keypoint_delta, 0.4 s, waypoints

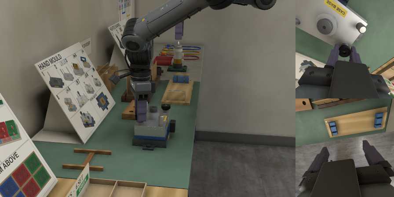R 139 253 1669, 0 100 0, 14 0 99, 94. L -21 438 1161, 0 100 0, 21 0 -98, 31. Base. Camera 536, 0 31 95, 100 -1 0

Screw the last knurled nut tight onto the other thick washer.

R500500501 L499500503459500490540500509 B500500500
